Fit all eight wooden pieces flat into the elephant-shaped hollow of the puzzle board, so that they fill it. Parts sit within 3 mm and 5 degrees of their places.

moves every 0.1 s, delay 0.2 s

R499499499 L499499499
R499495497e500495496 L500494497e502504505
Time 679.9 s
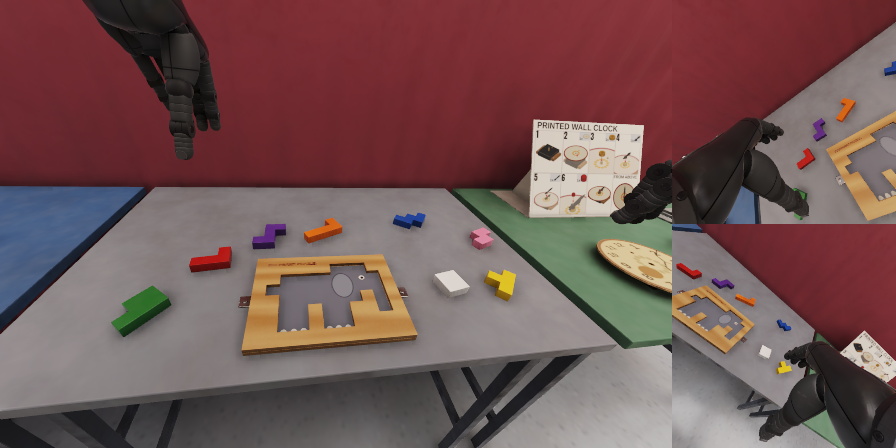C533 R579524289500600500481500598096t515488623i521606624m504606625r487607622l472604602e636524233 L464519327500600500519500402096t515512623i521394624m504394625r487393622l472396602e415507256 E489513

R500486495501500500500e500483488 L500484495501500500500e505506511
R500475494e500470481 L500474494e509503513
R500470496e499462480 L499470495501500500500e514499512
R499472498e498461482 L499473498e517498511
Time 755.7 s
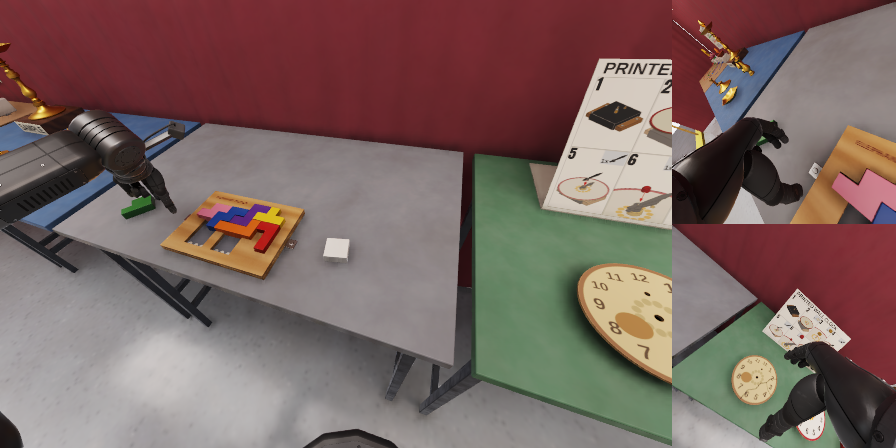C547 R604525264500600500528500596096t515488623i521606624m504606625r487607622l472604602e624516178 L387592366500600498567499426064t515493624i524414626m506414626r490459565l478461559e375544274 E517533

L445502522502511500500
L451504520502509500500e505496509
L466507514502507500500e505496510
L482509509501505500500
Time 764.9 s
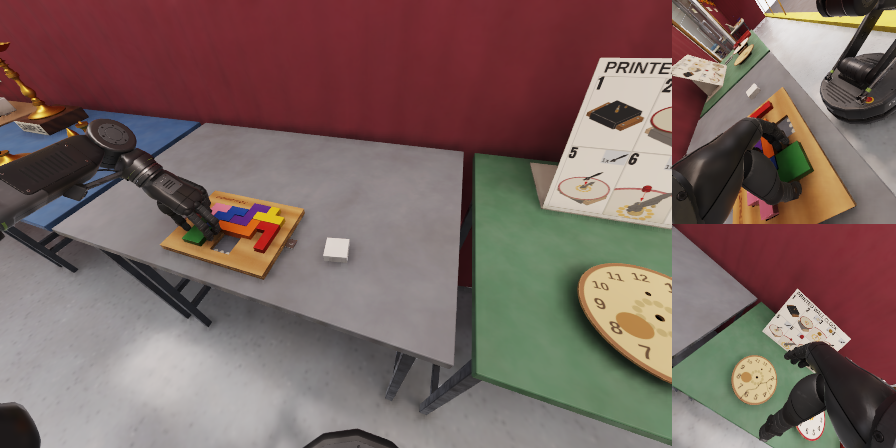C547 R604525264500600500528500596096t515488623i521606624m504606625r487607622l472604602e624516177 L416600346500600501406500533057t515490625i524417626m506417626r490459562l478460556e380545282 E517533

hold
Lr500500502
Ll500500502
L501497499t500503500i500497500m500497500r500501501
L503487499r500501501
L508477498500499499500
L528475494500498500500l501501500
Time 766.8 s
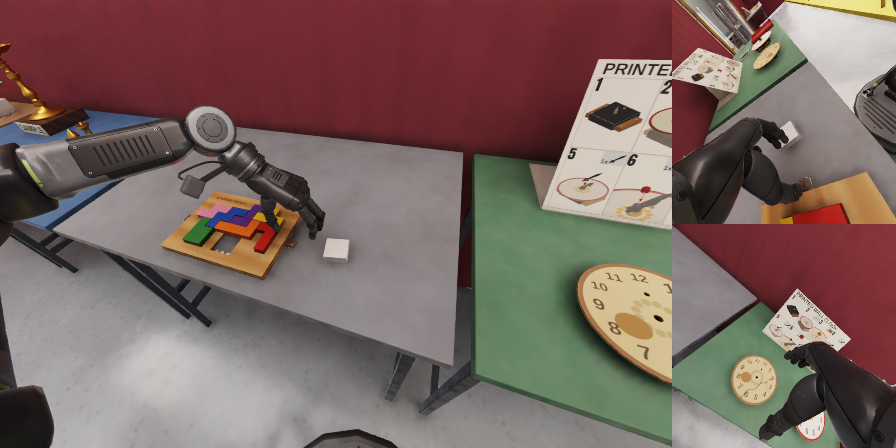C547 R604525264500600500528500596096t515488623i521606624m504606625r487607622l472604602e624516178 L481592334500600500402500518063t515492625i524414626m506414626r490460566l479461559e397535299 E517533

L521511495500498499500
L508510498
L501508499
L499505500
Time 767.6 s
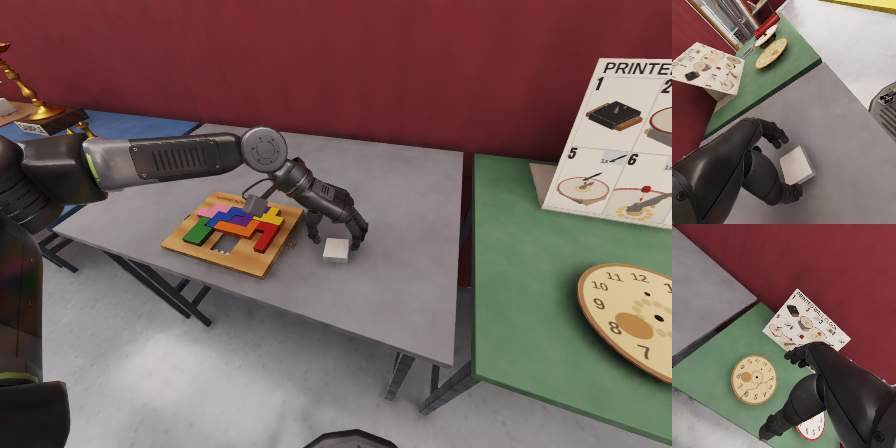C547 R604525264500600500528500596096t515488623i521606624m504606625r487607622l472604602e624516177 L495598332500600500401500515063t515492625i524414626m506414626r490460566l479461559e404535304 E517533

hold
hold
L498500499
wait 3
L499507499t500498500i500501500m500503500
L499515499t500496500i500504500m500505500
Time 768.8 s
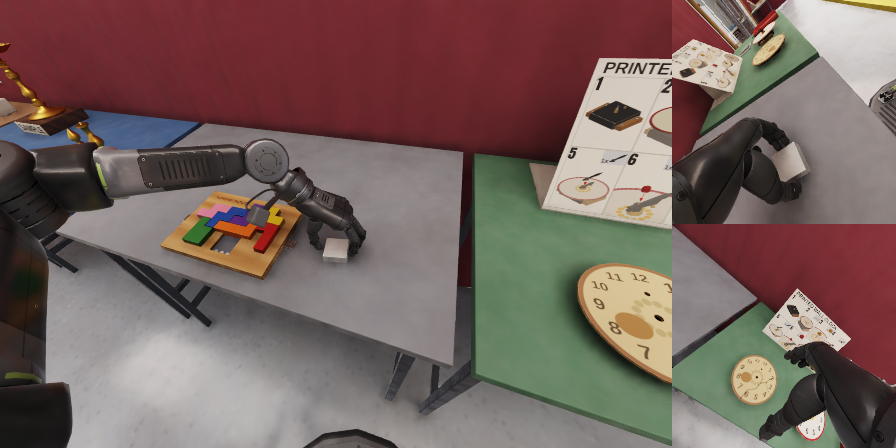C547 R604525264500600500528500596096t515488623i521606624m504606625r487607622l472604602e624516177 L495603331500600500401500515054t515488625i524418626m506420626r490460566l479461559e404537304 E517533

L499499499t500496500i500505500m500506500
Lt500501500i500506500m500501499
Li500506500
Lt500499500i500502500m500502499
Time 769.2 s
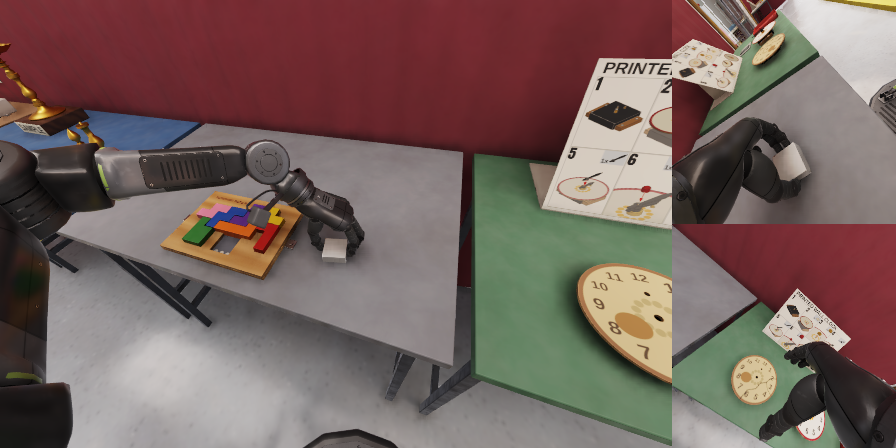C547 R604525264500600500528500596096t515488623i521606624m504606625r487607622l472604602e624516177 L495603331500600500401500515047t515487625i524424626m506425626r490460566l479461559e404538304 E517533

Lt501490499i499503499m500506499r500500499
Lt501483498i499505499m500508499r500500497l500500498
Lt502480497i499508498m500509498l501500497
Lt501481497r500500497
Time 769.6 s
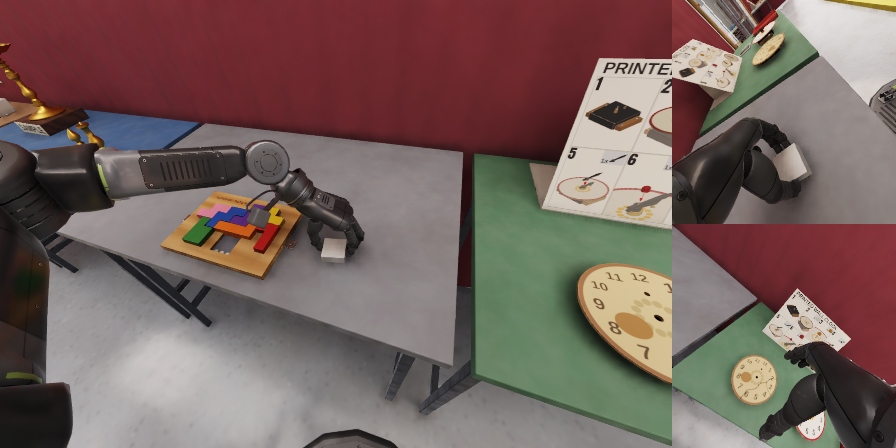C547 R604525264500600500528500596096t515488623i521606624m504606625r487607622l472604602e624516177 L495603331500600500401500515045t515486624i524426626m506426625r490460565l479461559e404538304 E517533

Lt501480497i499509498m500510497r500500497l501499497
L499492499t501481497r500500497
L499481499r500500497l500500498e500491498
L490470501500501500500r500500497l500500498e493489493
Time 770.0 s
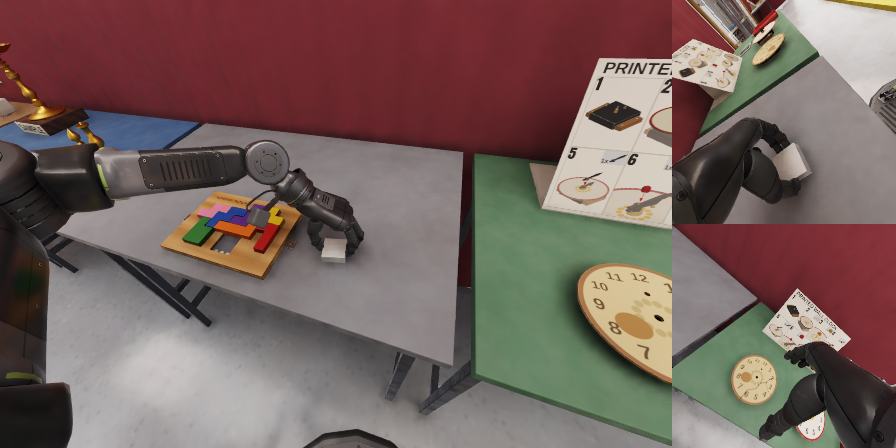C547 R604525264500600500528500596096t515488623i521606624m504606625r487607622l472604602e624516177 L495602331500600500401500515044t515486624i524426625m506427625r491460561l480460555e404537304 E517533

L472464502500504500500e483490486
L454470505500505500500
L442482506500506500500r499499498l500499498
L437493506499506501500
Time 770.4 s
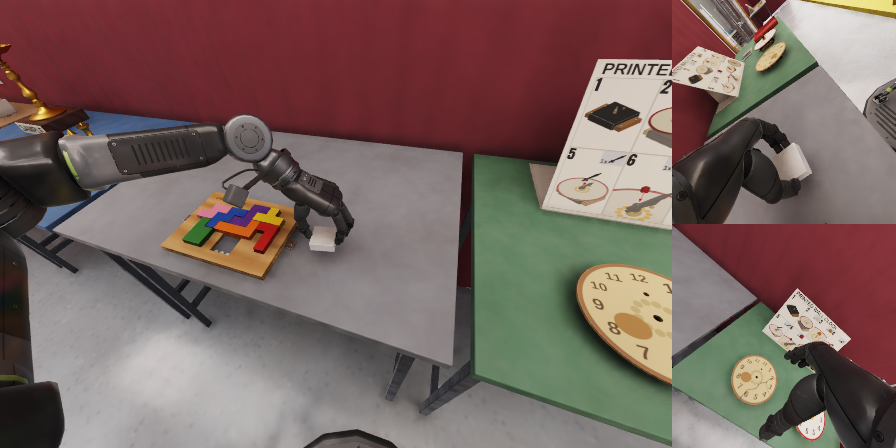C547 R604526264499600500528500596096t515488623i521606624m504606625r487607622l472604602e624516178 L485590333500600500402500519044t515486624i524426625m506427625r491460558l479460553e397534299 E517533

L434498506499507501500e473512477
L434500506499507501500r500498499l500499499e477509477
L435500507499506501500e480508479
L437501506500506501500e485508483
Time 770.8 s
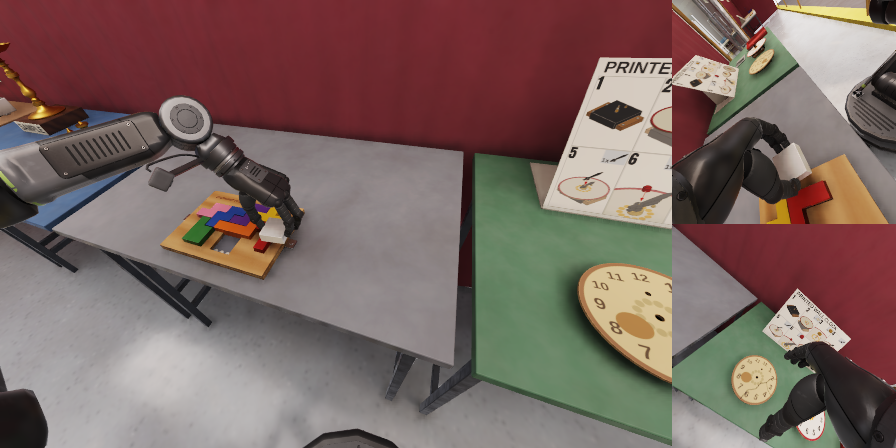C547 R603525264500600500528500596096t515488623i521606624m504606625r487607622l472604602e624516177 L460588335500600499404500527044t515486624i524426625m506427625r490459556l479459551e386539288 E517533

L442505505500506501500e488509486
L453508504499505501500e492506490
L470510503499503501500
L486510501500502501500
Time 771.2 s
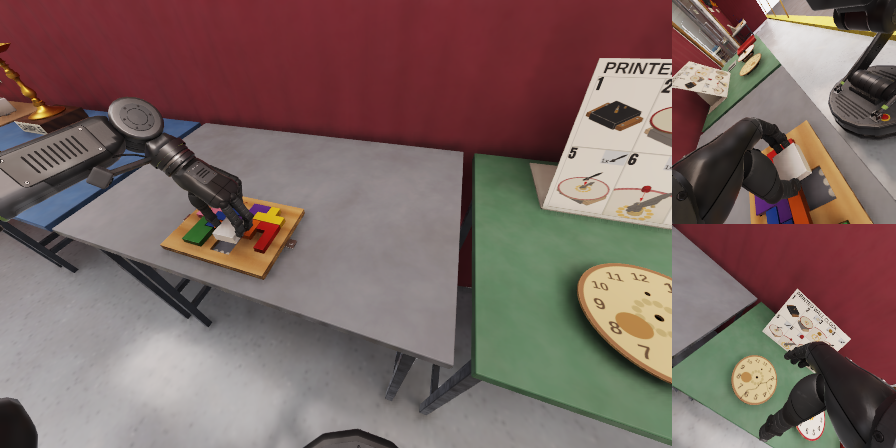C547 R604525264500600500528500596096t515488623i521606624m504606625r487607622l472604602e624516178 L437590337500600499406500534044t515486624i524426625m506427625r490458556l478459551e380542282 E517533

L495509500
L499506499
L500504499500500501500
L500502499
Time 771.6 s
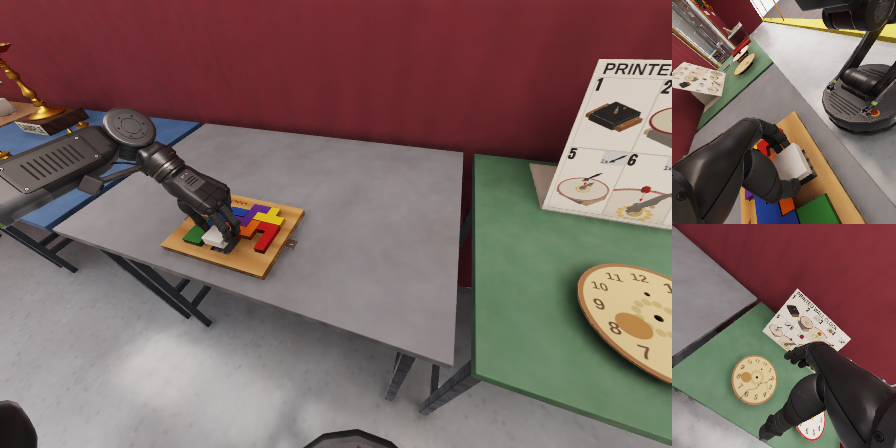C547 R604525264500600500528500596096t515488623i521606624m504606625r487607622l472604602e624516178 L433594338499600499407500536044t515486624i524426625m506427625r490458556l478459551e380543282 E517533

hold
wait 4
L501498499
hold
hold
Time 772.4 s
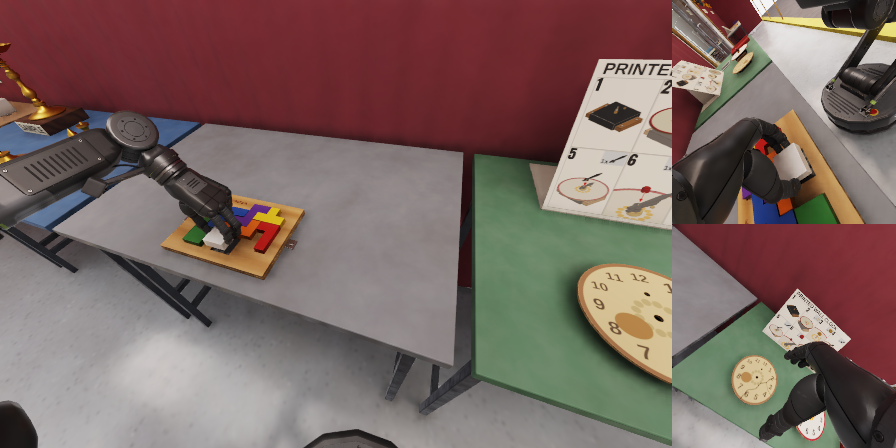C547 R604525264500600500528500596096t515488623i521606624m504606625r487607622l472604602e624516178 L433595338499600499407499536044t515486624i524426625m506427625r490458556l478459551e380543282 E517533

hold
L500500499
L500501499502500499500
L500502499
L500503499502500500500
L500504499501500500500t500481497m500511497r500499500
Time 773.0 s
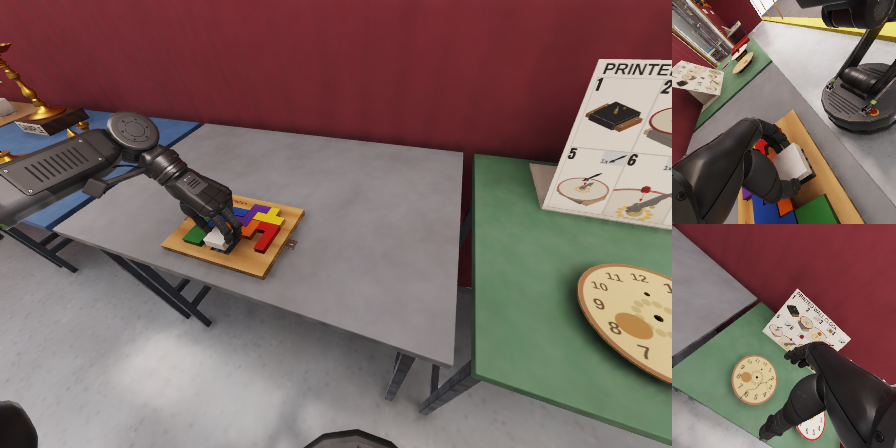C547 R604525264500600500528500596096t515488623i521606624m504606625r487607622l472604602e624516178 L434596338499600500407499536044t515486624i524426625m506427625r490458556l478459551e380544281 E517533

L500505500
L500505501
L501505500
L500505499
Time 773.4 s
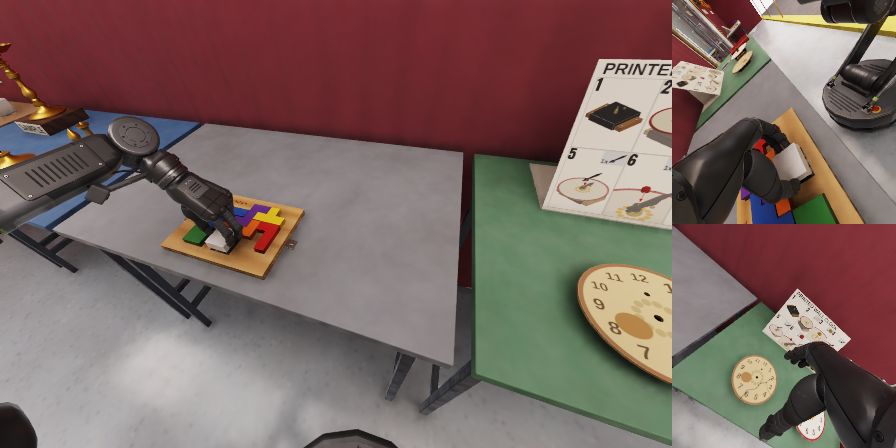C547 R604525264500600500528500596096t515488623i521606624m504606625r487607622l472604602e624516178 L434598338500600501407499536044t515486624i524426625m507427625r490457556l478459551e380544281 E517533

L500505499
L500504500
hold
L500500499
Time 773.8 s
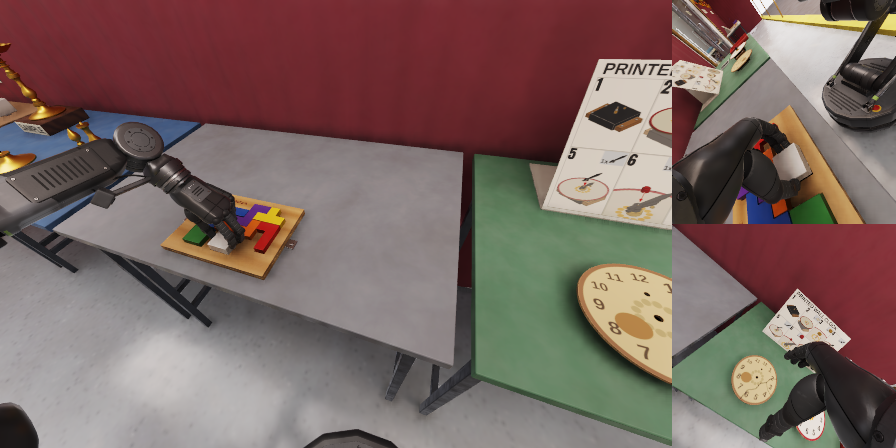C547 R604525264500600500528500596096t515488623i521606624m504606625r487607622l472604602e624516178 L434600338500600501407499536044t515486624i524426625m507427625r490457556l478459551e380545282 E517533

hold
L500499499
hold
Li500508499
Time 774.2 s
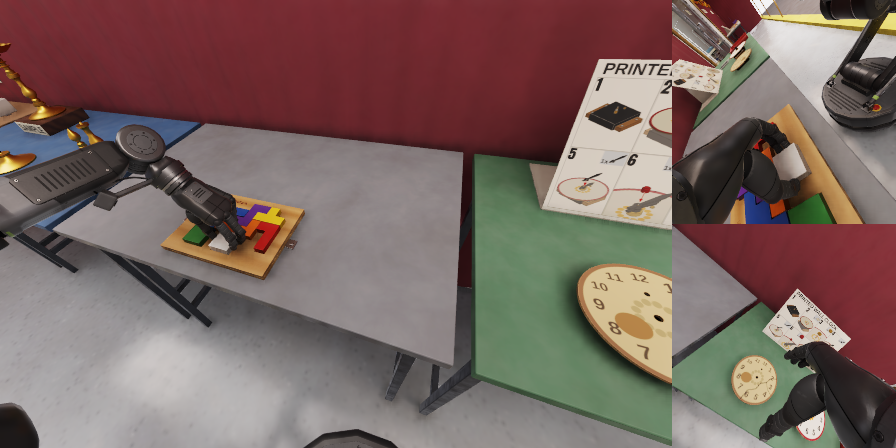C547 R604525264500600500528500596096t515488623i521606624m504606625r487607622l472604602e624516178 L434601338500600501407499536044t515486624i524426625m507427625r490457556l478459551e380545281 E517533

hold
Lt500490499i500504500m499506499
Lt500499500i499500500m500501500
Lt500501500i499499500m500499500
Lt500501500i499498500m500498500
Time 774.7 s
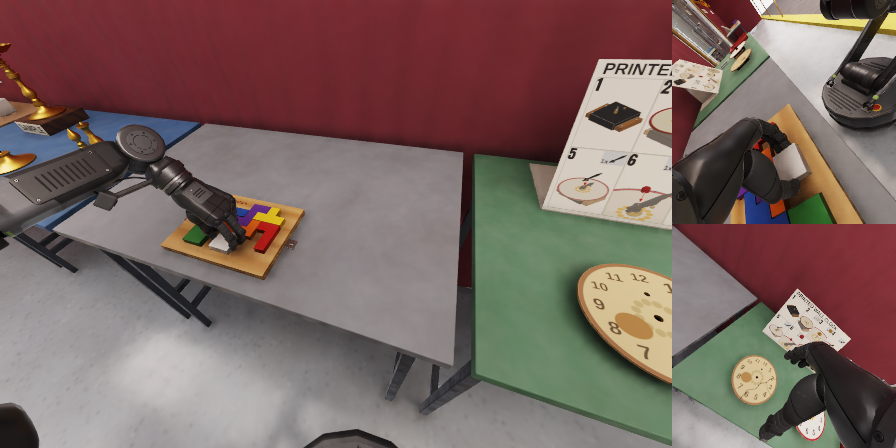C547 R604525264500600500528500596096t515488623i521606624m504606625r487607622l472604602e624516178 L434601338500600501407499536045t514487624i524426626m506426626r490457556l478459551e380545282 E517533

Lt500502500i500498500m500498500
Lt500502500i500497500m500498500
Lt500504500i500494500m500493500r500501502l500500502
Lt500502500r500502506l500501503
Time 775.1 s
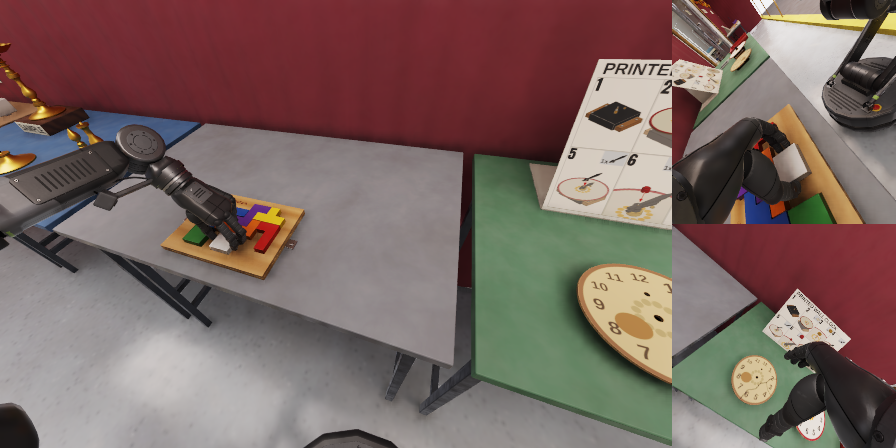C547 R604525264500600500528500596096t515488623i521606624m504606625r487607622l472604602e624516178 L434601338500600501407499536050t514489625i524423626m506424626r490457556l478459551e380545282 E517533

Lt500499500r500501505l501502506
Lr500501503l500501504
Li500499500r500500502l500500503
Lr500500502l500500502
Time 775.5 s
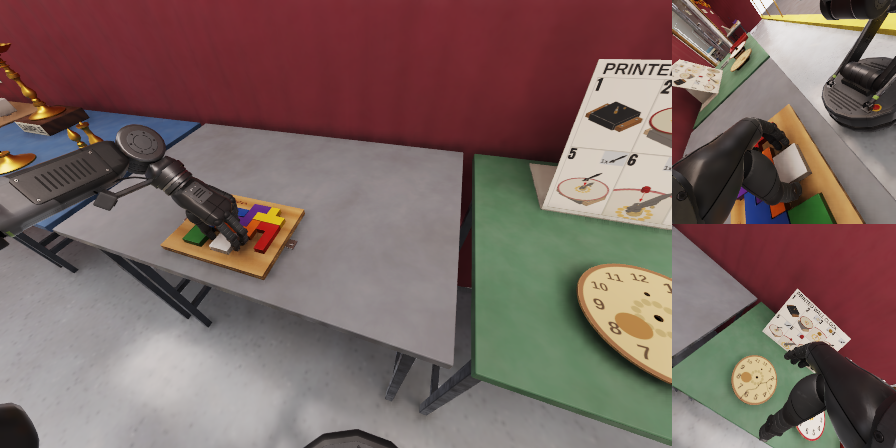C547 R604525264500600500528500596096t515488623i521606624m504606625r487607622l472604602e624516178 L434601338500600501407499536057t515490625i524418626m506417626r490459562l479460556e380545282 E517533

hold
Lr500500502l500500502
hold
L500497499t500503500i500497500m500497500r500500502
L500489499t500508500i500491500m500492500r500501501l501501501
L502478497t500512500i500488500m500488500r500501501
L511467488
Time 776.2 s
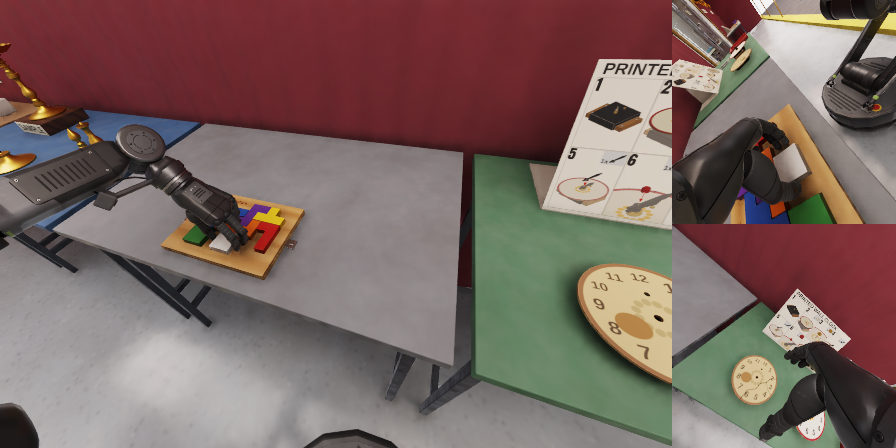C547 R604525264500600500528500596096t515488623i521606624m504606625r487607622l472604602e624516178 L434600338500600501407499536060t514491625i524416626m506416626r490459565l478460559e380545281 E517533

L522461477m500495499
L532466467
L537475461499500500500e495494494
L541483458
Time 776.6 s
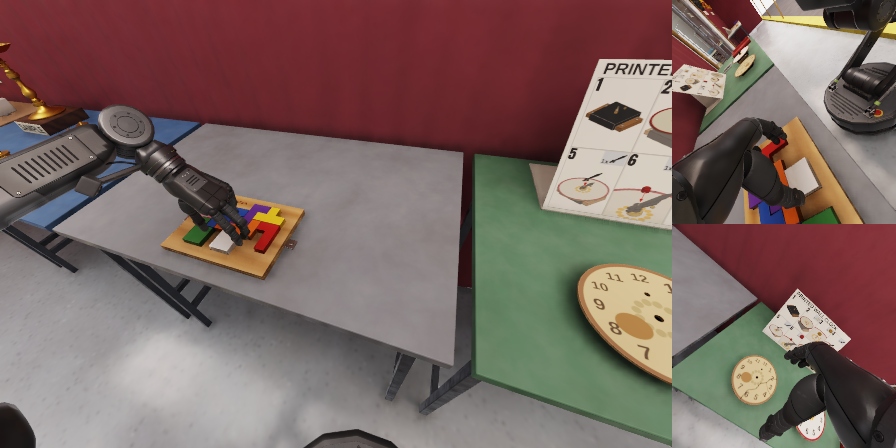C547 R604525264500600500528500596096t515488623i521606624m504606625r487607622l472604602e624516178 L440588333499600502407499536081t514502625i524405626m506405625r490460566l479461560e378543279 E517533

L542485458
L541487459
L540487459499500499500
L536488463e506490506
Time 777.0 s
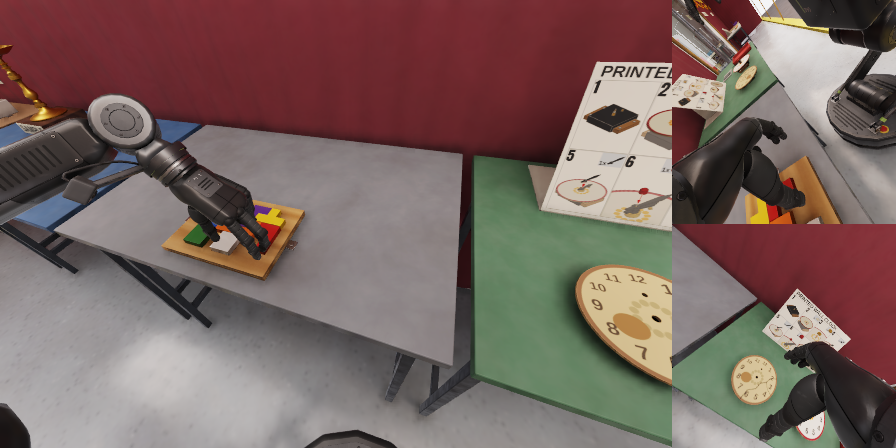C547 R604526264500600500528500596096t515488623i521606624m504606625r487607622l472604602e624516178 L456581317499600501407499536082t514502625i524405626m506404625r490460566l479461560e378542279 E517533

L530490470e506489506
L521492479
L513496486
L506497494
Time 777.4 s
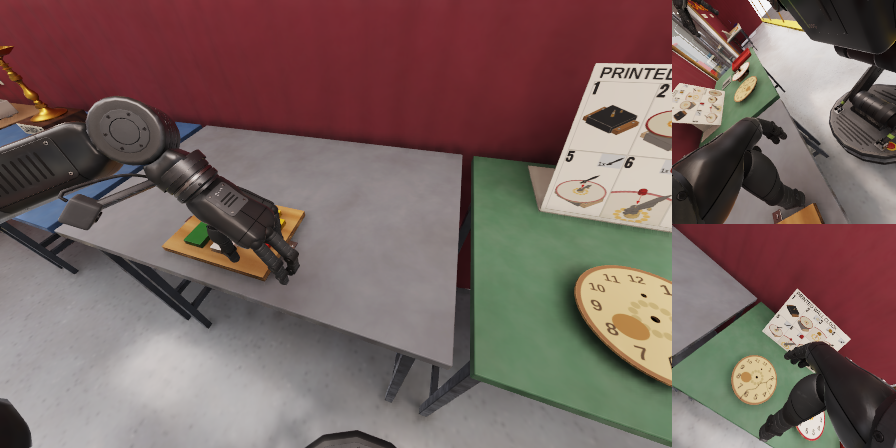C547 R604526264500600500528500596096t515488623i521606624m504606625r487607622l472604602e624516178 L470577303499600500407499536082t514502625i524405626m506404625r490460566l479461560e380538282 E517533

hold
L499499499
hold
hold
